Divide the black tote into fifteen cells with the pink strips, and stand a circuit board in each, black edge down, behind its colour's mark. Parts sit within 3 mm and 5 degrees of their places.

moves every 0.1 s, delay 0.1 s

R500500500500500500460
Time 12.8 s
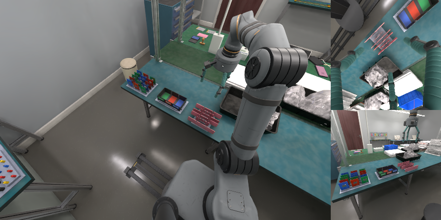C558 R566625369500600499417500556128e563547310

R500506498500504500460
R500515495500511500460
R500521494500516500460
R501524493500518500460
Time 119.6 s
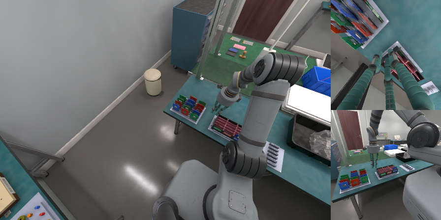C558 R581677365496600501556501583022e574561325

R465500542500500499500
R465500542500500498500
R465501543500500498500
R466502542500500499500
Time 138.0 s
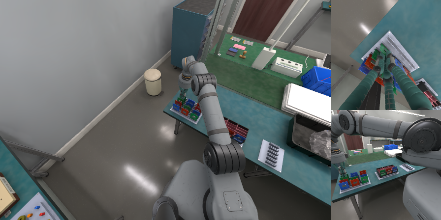C558 R534687400500600499556501583005e541596345

R500455500
R503451497
R513458487
R525470475
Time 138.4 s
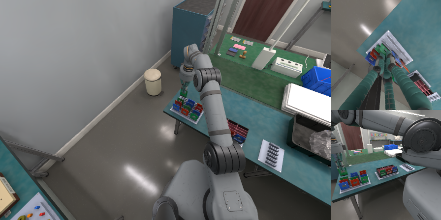C558 R536666398500600500556500583005e543582341

R534484466
R539494461
R539500459
R539501460
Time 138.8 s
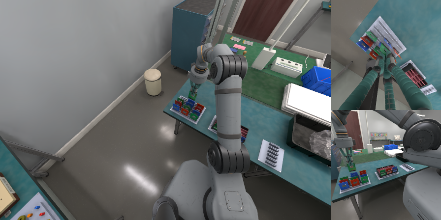C558 R550662386500600500556500583005e551566332

R539501460
R540501460
R540500460e528482475
R540500460
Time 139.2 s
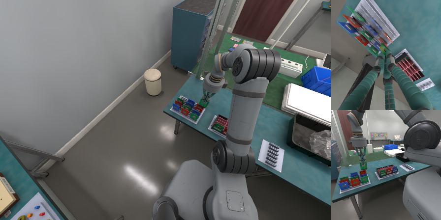C558 R569662367500600500556500583005e565553319

R540500460
R540501461
R538505462
R537511464
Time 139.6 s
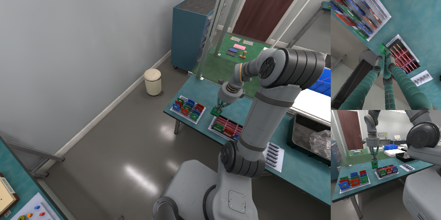C558 R584662352500600500556500583005e573549310

R526519475
R513523487
R504517496
hold
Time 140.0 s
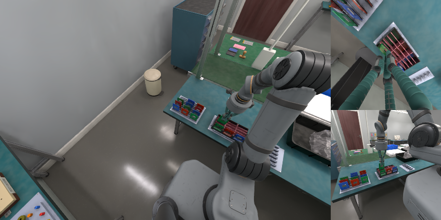C558 R593671342499600499556501583005e582550309

hold
hold
R500511500
R500523500
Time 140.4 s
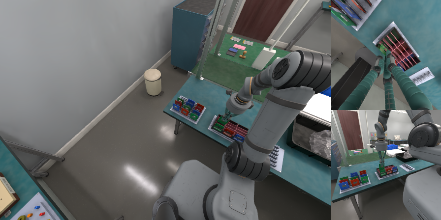C558 R593672343500600499556501583005e582550310

R500528500
R500526500
R500520500
R500514500
